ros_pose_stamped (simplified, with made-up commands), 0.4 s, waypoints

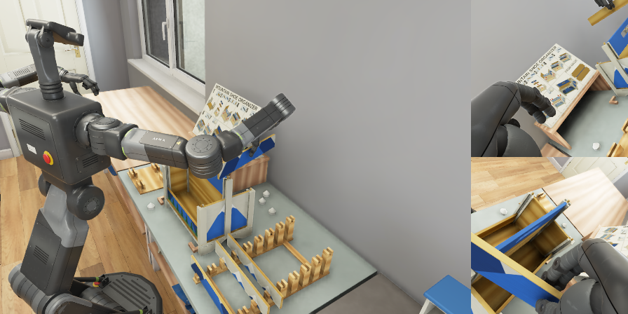R 363 -523 1161, 1 0 -100, 11 99 0, 4, tips 15 36 124, 23 55 125, 6 55 125, -9 40 60, -19 36 57. L 335 354 1185, 25 -43 -87, -43 76 -50, 60, tips 15 -9 124, 24 -84 125, 6 -84 125, -10 -40 66, -21 -39 60. Base. Camera -533 -1043 1719, 73 47 -49, 56 -83 4
right_pose: {position: {x: 0.3627, y: -0.5231, z: 1.1607}, orientation: {x: 0.056, y: 0.998, z: 0.000, w: 0.003}}
right_gripper: {position: 0.0037}
right_thumb: {thumb_x: 0.0151, thumb_y: 0.0364, thumb_z: 0.1238}
right_index: {index_x: 0.0230, index_y: 0.0550, index_z: 0.1254}
right_middle: {middle_x: 0.0056, middle_y: 0.0550, middle_z: 0.1249}
right_ring: {ring_x: -0.0095, ring_y: 0.0403, ring_z: 0.0602}
right_little: {little_x: -0.0192, little_y: 0.0364, little_z: 0.0569}
left_pose: {position: {x: 0.3347, y: 0.3538, z: 1.1847}, orientation: {x: -0.247, y: 0.934, z: -0.248, w: 0.069}}
left_gripper: {position: 0.0599}
left_thumb: {thumb_x: 0.0150, thumb_y: -0.0091, thumb_z: 0.1242}
left_index: {index_x: 0.0239, index_y: -0.0840, index_z: 0.1253}
left_middle: {middle_x: 0.0062, middle_y: -0.0839, middle_z: 0.1250}
left_ring: {ring_x: -0.0095, ring_y: -0.0400, ring_z: 0.0664}
left_little: {little_x: -0.0213, little_y: -0.0391, little_z: 0.0597}
base: {forward: 0.0000, left: 0.0000, turn_left: 0.000}

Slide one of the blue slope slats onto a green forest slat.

right_pose: {position: {x: 0.3893, y: -0.4734, z: 1.1573}, orientation: {x: -0.177, y: 0.984, z: 0.000, w: 0.004}}
right_gripper: {position: 0.0000}
right_thumb: {thumb_x: 0.0171, thumb_y: 0.0553, thumb_z: 0.1167}
right_index: {index_x: 0.0211, index_y: 0.0442, index_z: 0.1212}
right_middle: {middle_x: 0.0050, middle_y: 0.0447, middle_z: 0.1199}
right_ring: {ring_x: -0.0097, ring_y: 0.0405, ring_z: 0.0596}
right_little: {little_x: -0.0185, little_y: 0.0364, little_z: 0.0567}
left_pose: {position: {x: 0.3348, y: 0.3541, z: 1.1836}, orientation: {x: -0.247, y: 0.934, z: -0.248, w: 0.068}}
left_gripper: {position: 0.0594}
left_thumb: {thumb_x: 0.0152, thumb_y: -0.0096, thumb_z: 0.1242}
left_index: {index_x: 0.0238, index_y: -0.0842, index_z: 0.1253}
left_middle: {middle_x: 0.0062, middle_y: -0.0840, middle_z: 0.1250}
left_ring: {ring_x: -0.0095, ring_y: -0.0400, ring_z: 0.0665}
left_little: {little_x: -0.0209, little_y: -0.0384, little_z: 0.0589}
